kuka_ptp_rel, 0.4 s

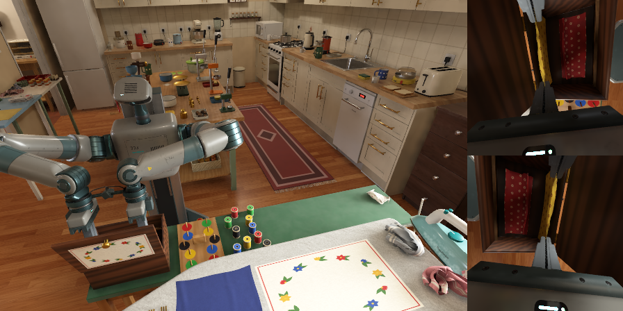R joints 130 35 -120 111 -75 69 -20, 603 -178 936, 24 0 -97, 97 -3 24, 2. L joints 116 13 -100 97 100 -81 -8, 608 -19 937, 24 0 -97, -97 1 -24, 2. Torso joints 523. Base. Camera 1233 131 1633, -82 21 -54, 27 96 -3

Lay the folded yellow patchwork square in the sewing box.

R: PTP_REL {A1 -1.81, A2 0.40, A3 -1.10, A4 4.82, A5 -1.61, A6 -1.22, A7 4.12}
R: GRIP(3.0)
L: PTP_REL {A1 -2.20, A2 0.59, A3 -0.67, A4 5.08, A5 -0.76, A6 1.25, A7 4.45}
L: GRIP(0.0)
